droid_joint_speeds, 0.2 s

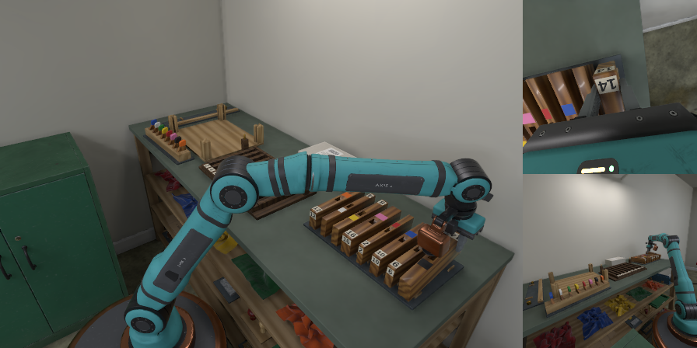R joints 37 27 64 8 79 139, 803 -515 961, 21 1 -98, 6 -100 0, 34. Base. Camera -12 -847 1610, 45 73 -51, 85 -53 -1

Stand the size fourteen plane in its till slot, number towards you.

[0.00, 0.00, 0.01, 0.00, -0.01, 0.00, 0.78, 0.000, 0.000, 0.00]
